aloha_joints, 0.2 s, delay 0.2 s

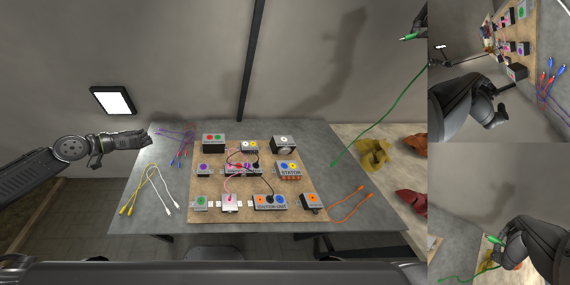R joints 152 55 -132 72 92 -81 25, 537 -481 518, -4 -14 -99, 93 -36 1, 0, tips 15 30 89, 15 49 91, 5 37 53, -9 36 47, -18 35 43. L joints -2 76 -8 120 109 -29 -112, 491 261 217, 86 -13 -50, 15 99 1, 7, tips 15 -25 90, 15 -54 92, 5 -37 62, -8 -34 56, -18 -33 50. Torso joints 819. Base. Head 0 50. Camera 130 0 620, 64 0 -77, 0 -100 0
[-0.027, 1.321, -0.148, 2.103, 1.903, -0.501, -1.952, 0.09, 0.015, -0.025, 0.090, 0.015, -0.054, 0.092, 0.005, -0.037, 0.062, -0.008, -0.034, 0.056, -0.018, -0.033, 0.050, 2.649, 0.960, -2.308, 1.250, 1.604, -1.414, 0.434, 0.00, 0.015, 0.030, 0.089, 0.015, 0.049, 0.091, 0.005, 0.037, 0.053, -0.009, 0.036, 0.047, -0.018, 0.035, 0.043, 0.819, 0.000, 0.000, 0.000, 0.001, 0.873]

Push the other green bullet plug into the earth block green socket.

[-0.028, 1.322, -0.147, 2.103, 1.904, -0.501, -1.952, 0.09, 0.015, -0.025, 0.090, 0.014, -0.054, 0.091, 0.005, -0.037, 0.063, -0.008, -0.034, 0.056, -0.018, -0.033, 0.050, 2.663, 0.957, -2.227, 1.269, 1.651, -1.407, 0.096, 0.00, 0.017, 0.045, 0.081, 0.018, 0.035, 0.082, 0.005, 0.037, 0.053, -0.009, 0.035, 0.047, -0.018, 0.035, 0.043, 0.819, 0.000, 0.000, 0.000, -0.002, 0.874]
